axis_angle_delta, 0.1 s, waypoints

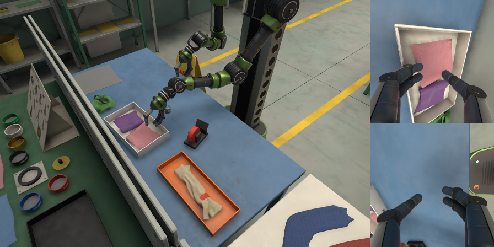R 433 -130 104, 27 -3 -96, -96 10 -27, 39, tips 0 -29 145, 12 28 146, -12 28 146. L 797 95 83, 51 1 -86, 86 1 51, 36, tips 0 27 146, 12 -26 147, -12 -26 147. Base. Camera 1140 888 944, -40 -57 -72, -80 60 -3

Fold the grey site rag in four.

right position: 0.0 0.0 0.0; gripper: 3.9; thumb: 0.0 0.0 0.0; index: 0.0 0.1 0.1; middle: 0.0 0.0 0.0
left position: -2.5 -0.1 3.3; rotation: -0.06 0.22 0.97 0.3; gripper: 3.6; thumb: 0.0 0.0 0.0; index: 0.0 0.0 0.0; middle: 0.0 0.1 0.0
base: 0.0 0.0 0.0
